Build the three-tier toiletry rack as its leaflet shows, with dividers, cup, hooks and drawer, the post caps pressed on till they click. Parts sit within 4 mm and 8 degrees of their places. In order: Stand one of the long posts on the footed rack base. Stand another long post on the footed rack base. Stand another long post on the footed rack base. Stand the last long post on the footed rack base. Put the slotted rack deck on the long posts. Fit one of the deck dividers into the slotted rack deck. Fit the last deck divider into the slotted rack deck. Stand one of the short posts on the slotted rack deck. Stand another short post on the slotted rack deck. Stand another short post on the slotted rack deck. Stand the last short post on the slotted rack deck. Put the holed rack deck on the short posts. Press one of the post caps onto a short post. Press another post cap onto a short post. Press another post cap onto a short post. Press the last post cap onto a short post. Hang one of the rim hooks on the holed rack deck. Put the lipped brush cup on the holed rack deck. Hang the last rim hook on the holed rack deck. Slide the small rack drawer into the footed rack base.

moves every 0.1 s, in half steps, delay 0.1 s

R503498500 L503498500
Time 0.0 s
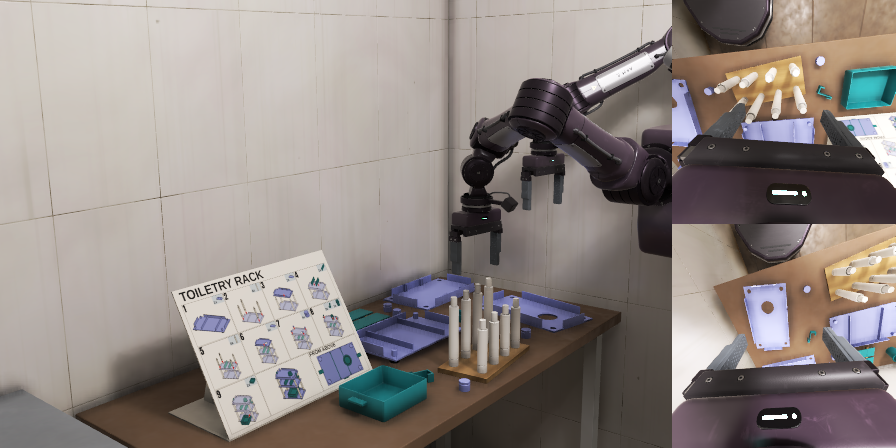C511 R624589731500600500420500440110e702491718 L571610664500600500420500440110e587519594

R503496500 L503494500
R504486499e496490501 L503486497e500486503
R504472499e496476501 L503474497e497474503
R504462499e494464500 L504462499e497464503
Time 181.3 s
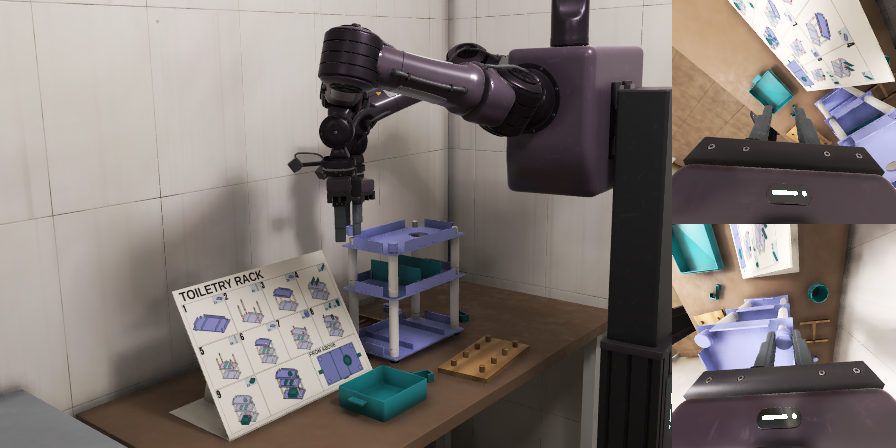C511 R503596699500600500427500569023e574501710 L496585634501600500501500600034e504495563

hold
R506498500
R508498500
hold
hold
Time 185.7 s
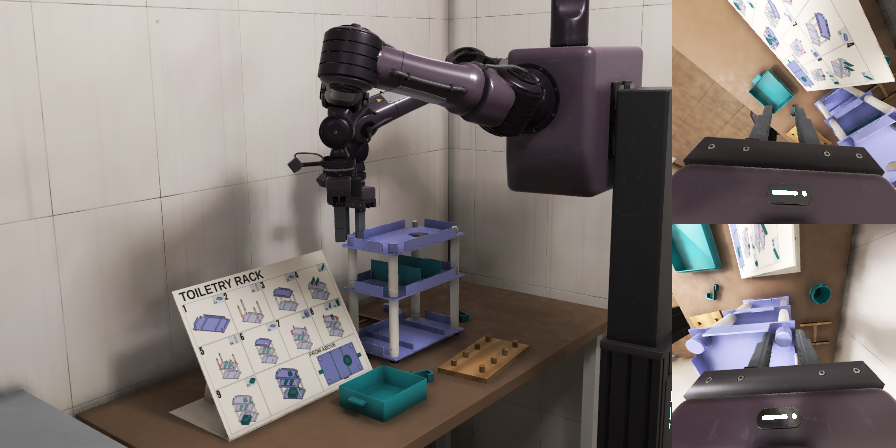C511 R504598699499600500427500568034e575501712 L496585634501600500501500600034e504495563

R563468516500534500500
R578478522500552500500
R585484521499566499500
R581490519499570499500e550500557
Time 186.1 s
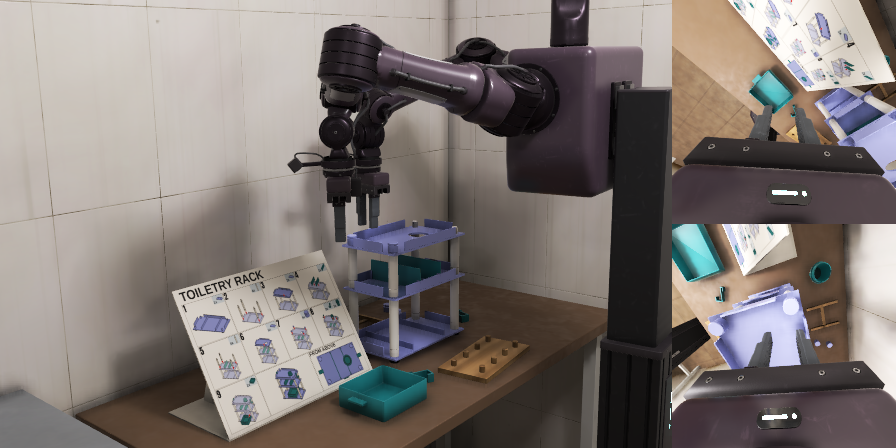C511 R517592702499600500453500588034e587497727 L497585634501600500501500600034e504495563

R577494517500568500500e551488546
R583494518500564500500e557490546
R583496518499554499500
R567498515499536499500
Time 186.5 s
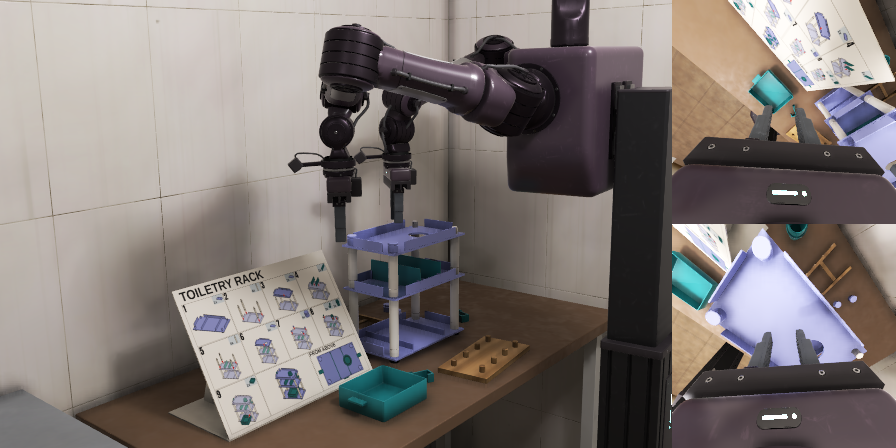C511 R535590706499600500501500600034e600496739 L496585634501600500501500600034e504495563

R545500511500518500500
hold
R506498500
R501498499500500497500
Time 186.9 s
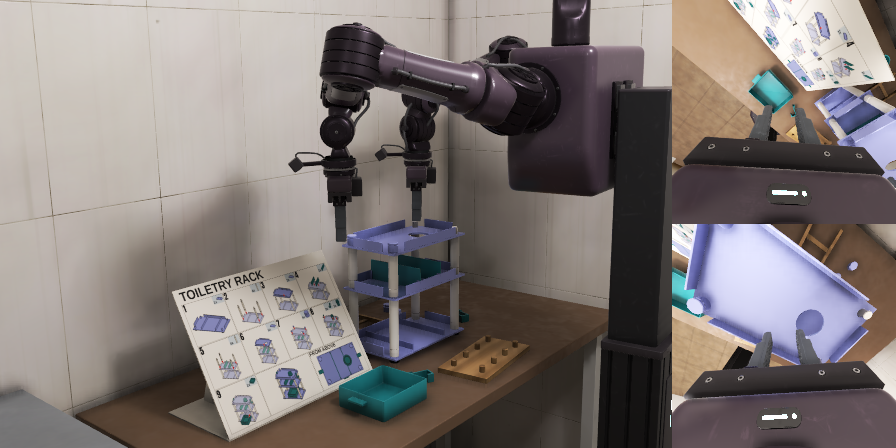C511 R543590708499600500514500599034e605496742 L497584634501600500501500600034e504495563

hold
R503500500500500500500
hold
hold
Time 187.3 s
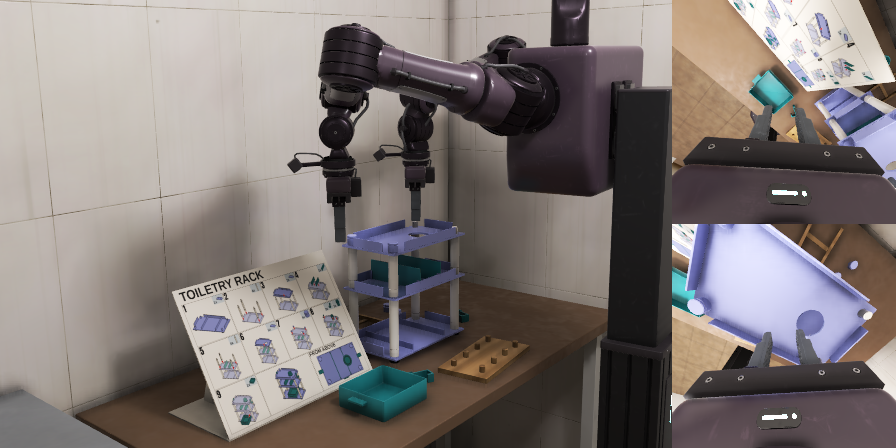C511 R542590708500600500514500599034e604496741 L496585634501600500501500600034e504495563

hold
R503500500
hold
hold
hold
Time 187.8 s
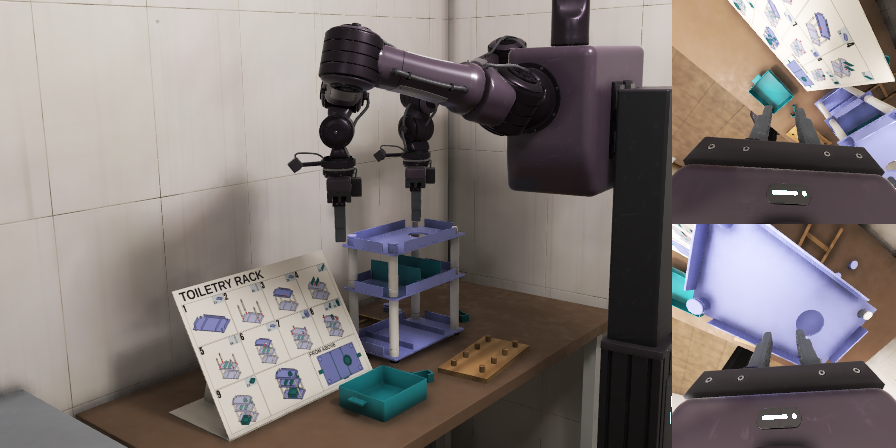C511 R542591708500600500514500599034e604496741 L496585634501600500501500600034e504495563

B501499500
B507494500
B516485500
B526477500
B533471500
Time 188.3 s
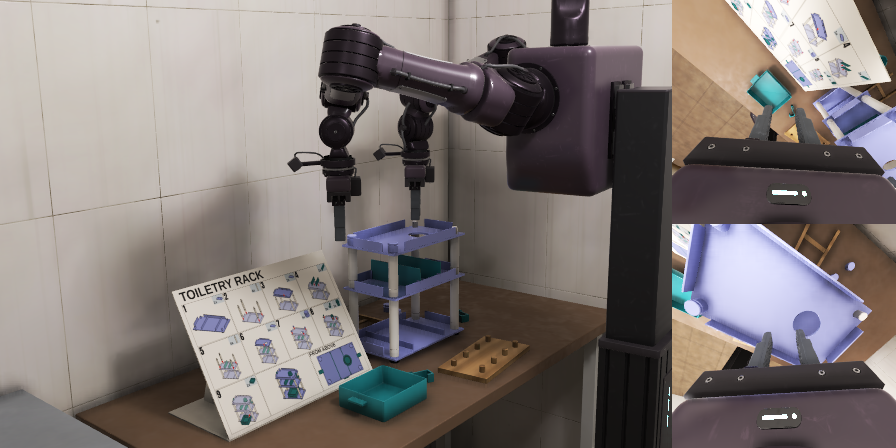C511 R541590713500600501514499599034e603497750 L496584638501600501501499600034e502495572

B538466500
B541463500
B541463500
B538466501
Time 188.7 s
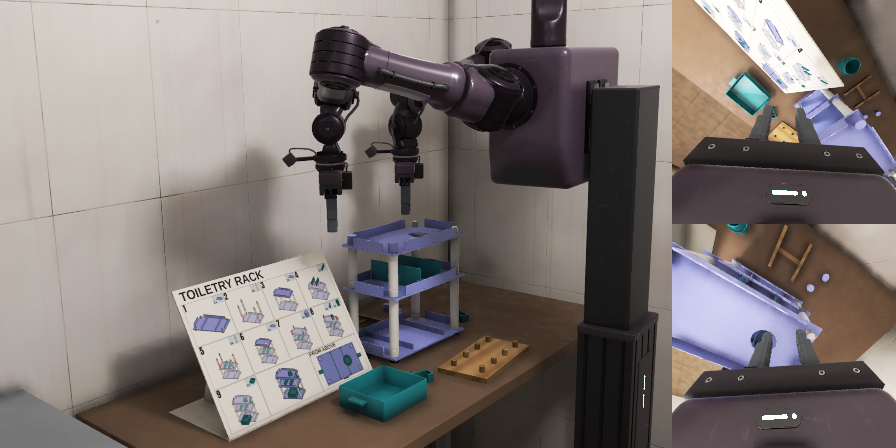C511 R537591738500600500514500599034e598497773 L491585664501600500501500600034e498495595

B534470501
B528475500
B519482500
B510491500
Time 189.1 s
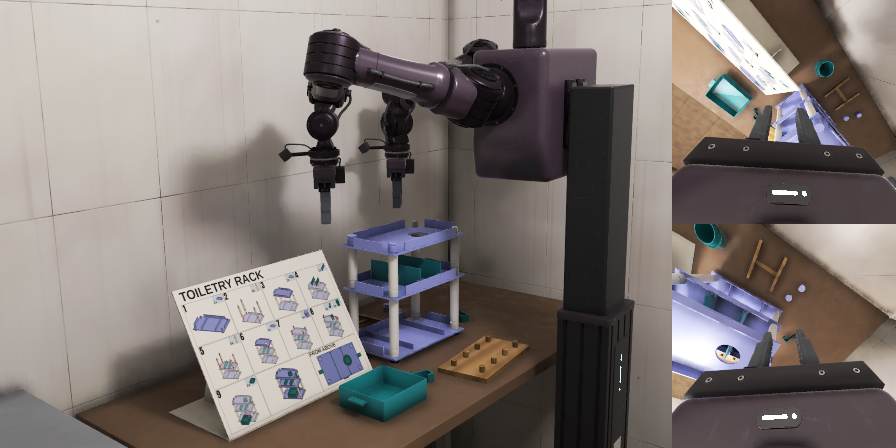C511 R534591757500600500513500599034e595496790 L488585682501600500501500600034e495495611

hold
hold
hold
hold
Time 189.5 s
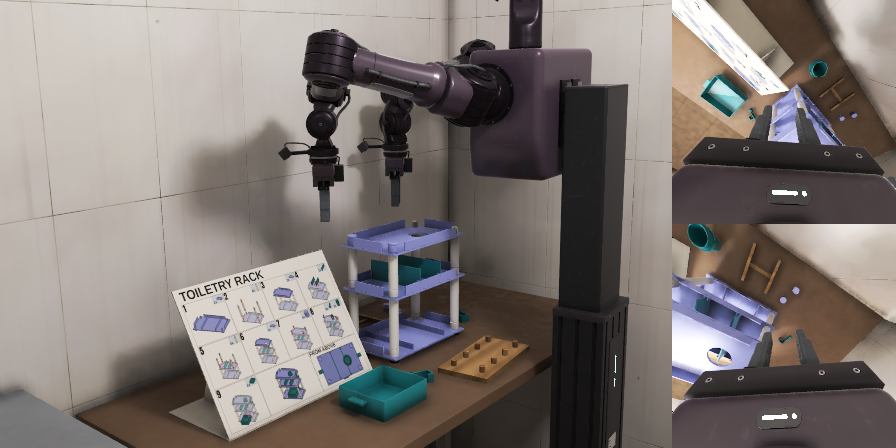C511 R534590757500600500513500599034e595496791 L488584683500600500501500600034e495495612

hold
hold
hold
hold
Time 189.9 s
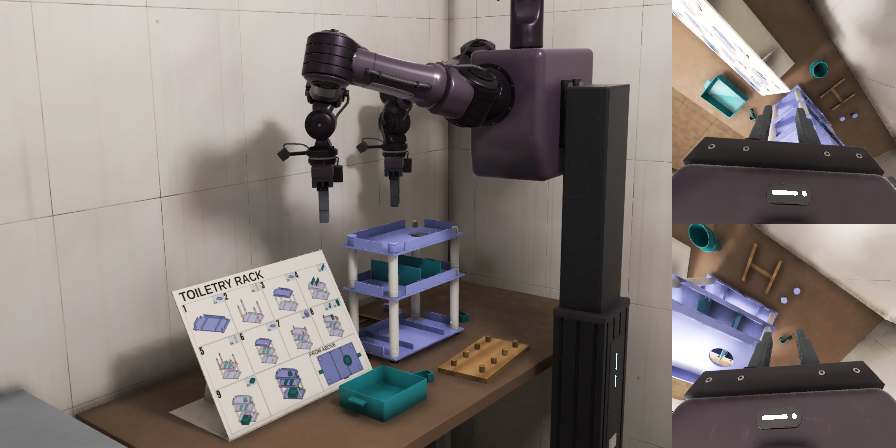C511 R533591758500600500514500599034e595496791 L487585684501600500501500600034e495495613

hold
hold
R503524500
R503552503500500500516
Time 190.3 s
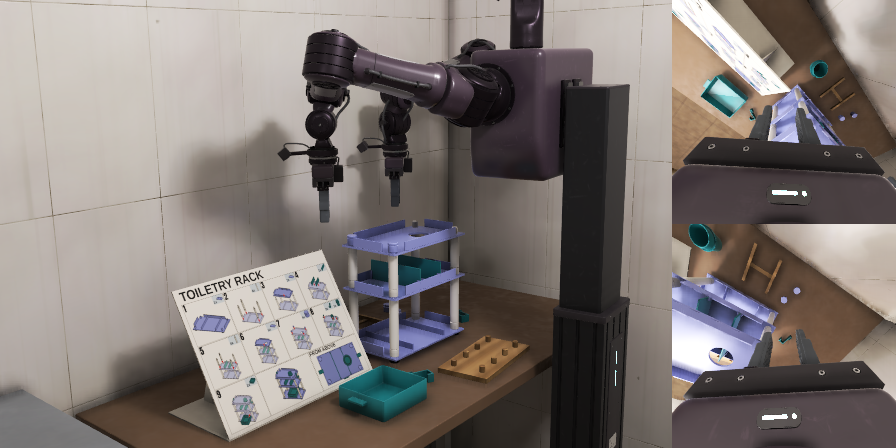C511 R533591758500600500514500599034e595498791 L488584683501600500501500600034e495495612

R504576502
R503590500
R504598499
R504600499
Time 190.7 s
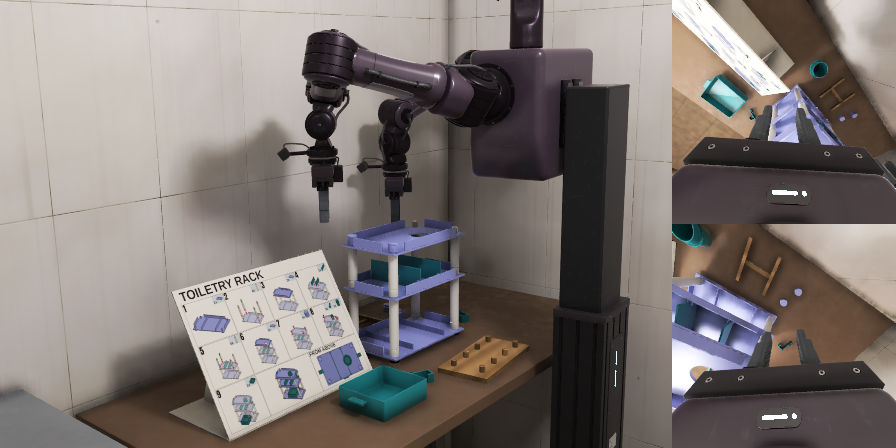C511 R533609758500600500514500599049e590508790 L487585683501600500501500600034e495495612

R504602499
R503602500e476554482
R503600500
R503600500
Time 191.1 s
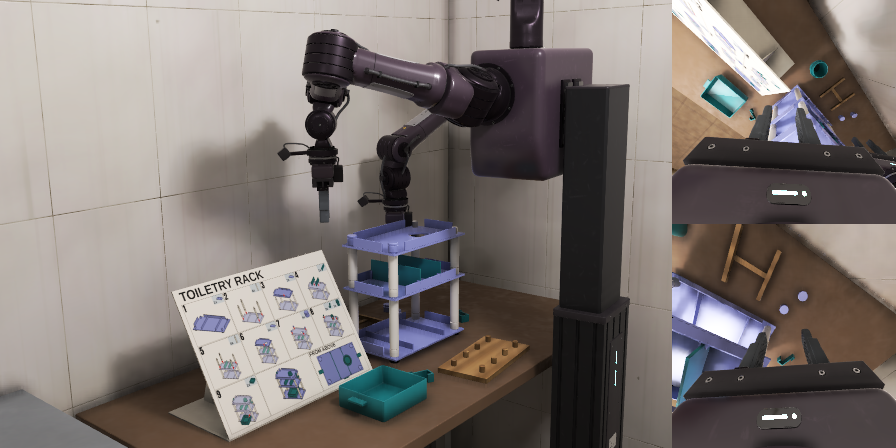C511 R533632758501600500514500599050e585521787 L488584683501600500501500600034e495495612

R504596499
R503588500e497574479
R504566502e501562483
R506542500
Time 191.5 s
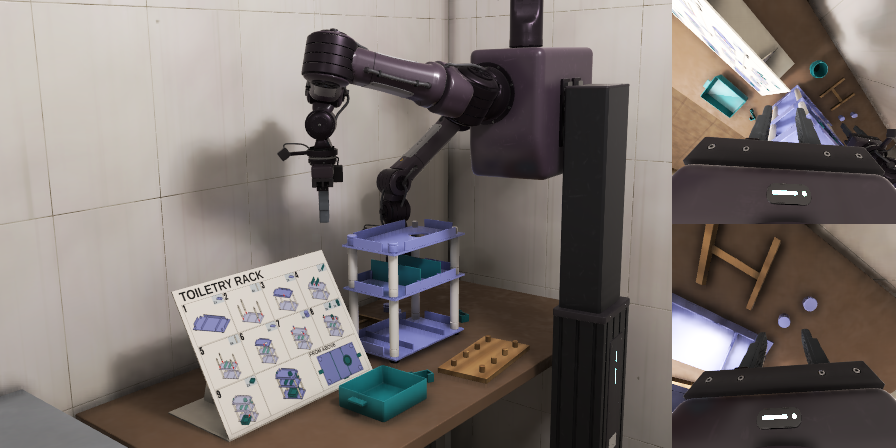C511 R534654758501600500514500599050e584536782 L487585683501600500501500600034e495495612

R503518500
R503506500
hold
hold
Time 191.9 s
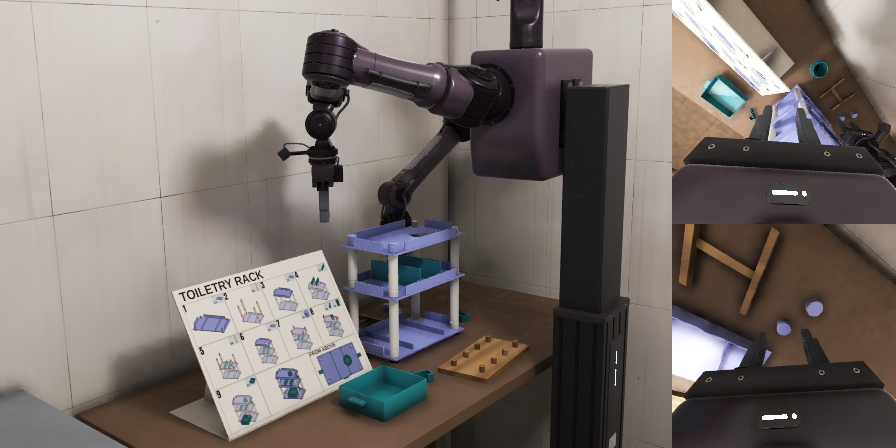C511 R534658758500600500513500599050e584538781 L488585683501600500501500600034e495495612

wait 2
R501498499
R499496499
hold
R503498500
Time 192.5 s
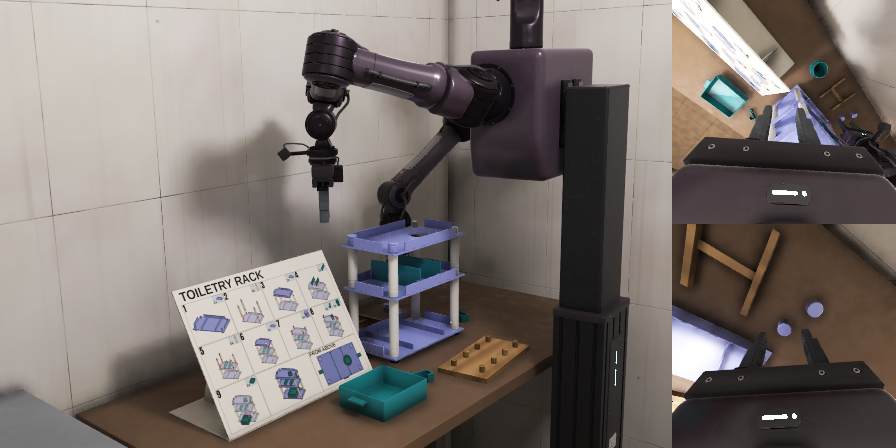C511 R533657757500600500514500599050e584537781 L488585683501600500501500600034e495495612

hold
hold
R503514500500502500500
R504528502
R504534502
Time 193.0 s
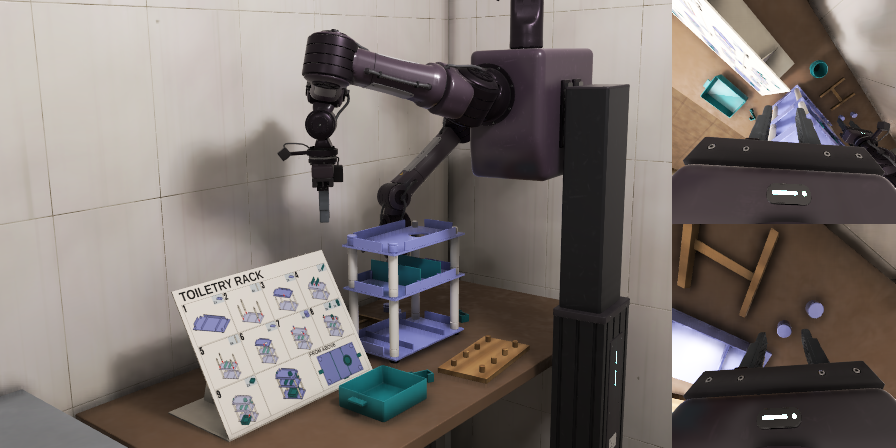C511 R533661758500600500514500599050e583540780 L488585683501600500501500600034e495495612

R501532501
R503530500
R503524500
R503514500
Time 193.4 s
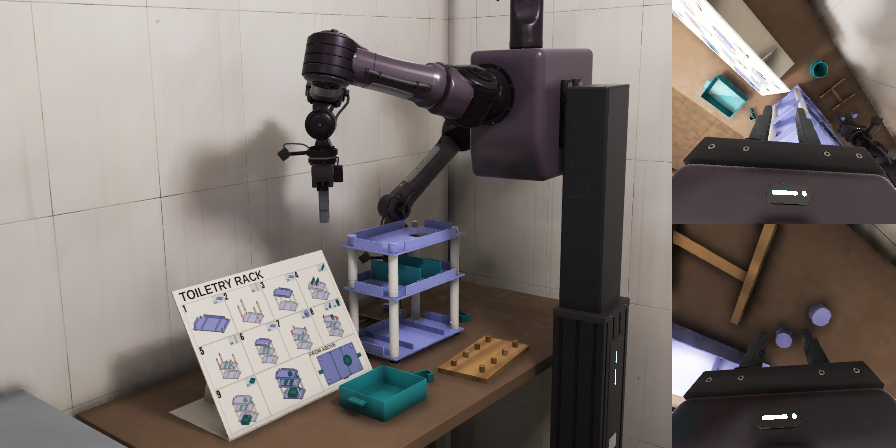C511 R533667758500600500514500599050e583543777 L487585683501600500501500600034e495495612

hold
hold
R504498499500500500460
R503498500500500500460
R503498500501500501460
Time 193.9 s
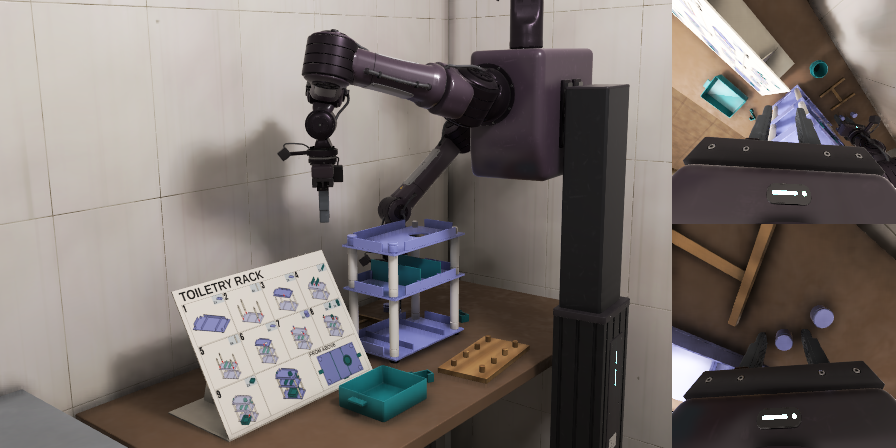C511 R533668758500600500514500599045e582545776 L488585683501600500501500600034e495495612

R503498500501500501460
R503498500500500500469
hold
hold
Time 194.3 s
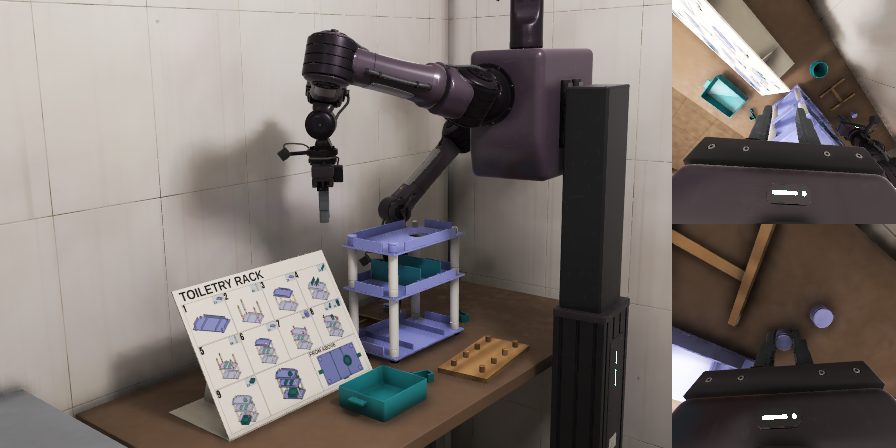C511 R533668758500600501514499599023e583545776 L488585683501600500501500600034e495495612

R503500500
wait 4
R501480501
R498460504
R494446508
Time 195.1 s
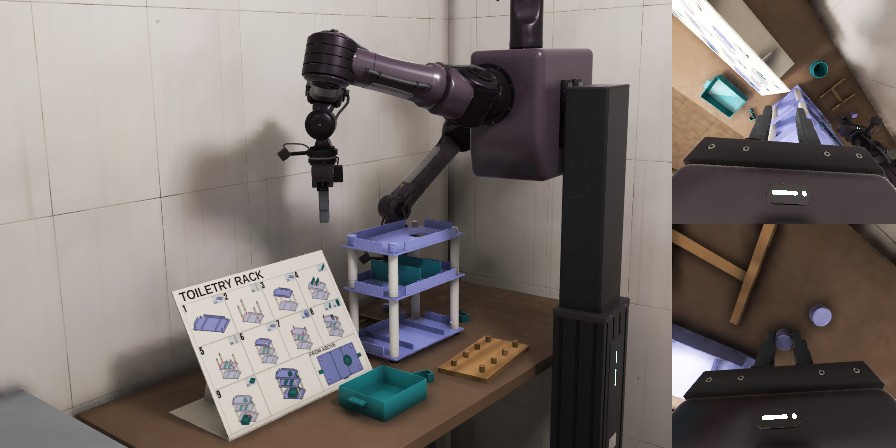C511 R533665758500600500514500599023e583544777 L487585683501600500501500600034e495495612

R494438508
R497420508
R501404507500498500500
R504396507500496500500
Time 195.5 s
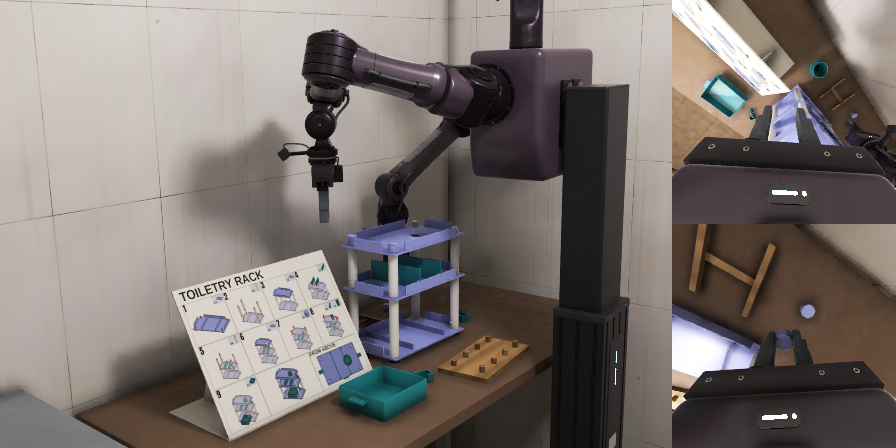C511 R532647760500600501514499599023e585531785 L487585683501600500501500600034e495495612

R507396505499494499500
R507396502499492499500
R508394500499490499500
R510394499500490500500
